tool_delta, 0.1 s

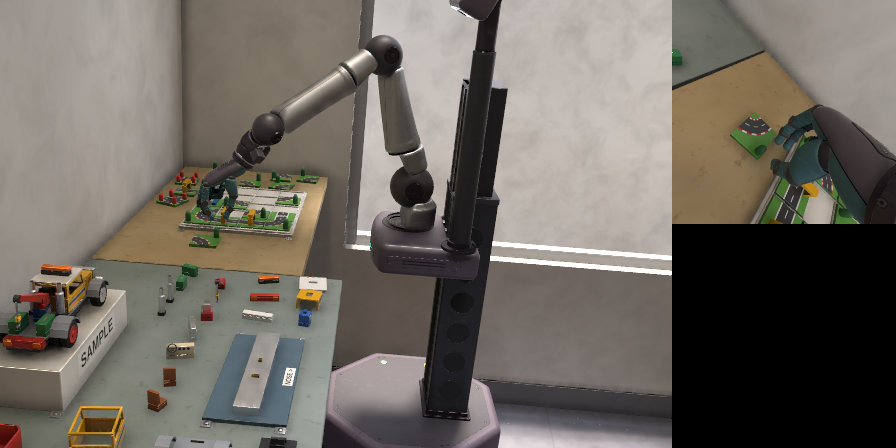R -249 561 1570, 0 100 0, -99 0 -16, 20, tips 15 30 125, 23 64 126, 6 64 126, -9 40 65, -21 39 59. Base. Camera 623, 2 34 94, 100 -6 0

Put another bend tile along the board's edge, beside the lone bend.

R518504508500501494499t499500500i500501500m500501500r500501501l500500500 B500500500
